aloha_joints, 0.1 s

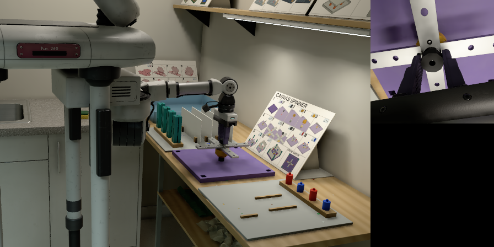R joints -70 94 85 89 86 95 163, 743 245 111, 0 0 -100, 3 100 0, 30. Torso joints 688. Base. Camera -192 -1187 644, 45 85 -27, 89 -45 6
[-1.230, 1.645, 1.479, 1.551, 1.496, 1.666, 2.844, 0.27, 0.688, 0.000, 0.000, 0.000]

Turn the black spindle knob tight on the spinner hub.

[-1.230, 1.644, 1.476, 1.548, 1.491, 1.666, 2.843, 0.38, 0.688, 0.000, 0.000, 0.000]
